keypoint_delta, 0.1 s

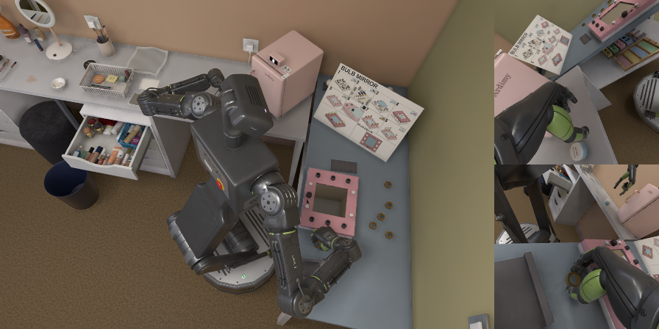R 295 1425 426, -2 100 2, -55 -3 84, 27, tips 16 22 124, 23 64 125, 6 65 125, -10 40 63, -21 39 56. L -30 1303 1020, 0 100 0, -99 0 10, 37, tips 15 -12 124, 15 -82 125, 6 -44 74, -9 -41 66, -21 -39 60. Base. Camera 1441, 0 87 49, 100 0 0

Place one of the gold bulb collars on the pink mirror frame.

R500496500490500514507500489t500514497i499494499m500495498r500500497l500500498 L500500500t500500500m500500500r500500500l500500500 B500500500
